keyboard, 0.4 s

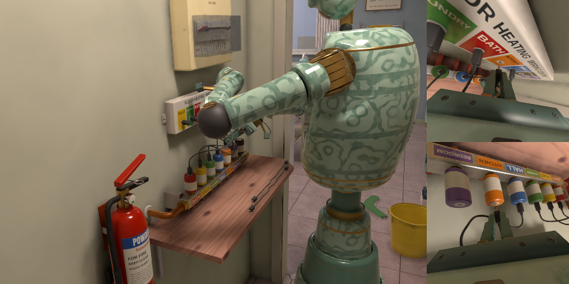R 41 437 1375, -80 60 -7, 9 0 -100, 12. L -13 297 1310, -29 61 74, 35 -65 68, 12. Base. Camera 615, -1 31 95, 100 4 0

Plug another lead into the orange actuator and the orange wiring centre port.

R> f10 x12 L> a9 w4 x12
